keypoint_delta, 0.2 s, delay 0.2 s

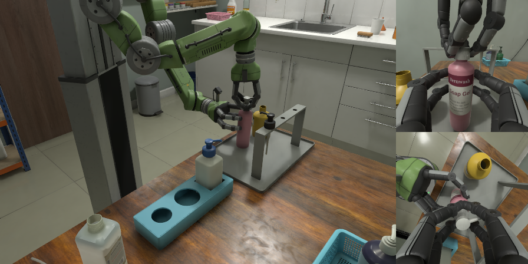R 158 391 889, 9 100 0, 97 -9 -21, 0, tips 20 -1 143, 18 5 145, -18 5 145, -18 -5 145. L 151 450 893, 71 0 -70, -70 0 -71, 40, tips 18 26 145, 18 -30 147, -18 -30 147, -18 26 145. Base. Camera 558, -1 48 87, 100 2 0

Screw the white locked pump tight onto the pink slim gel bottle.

R501500499463503501534497503t498475504i500520502m500516501r500479501 L500501499512499512490499491t500471488i500547475m500547474r500460482 B500500500
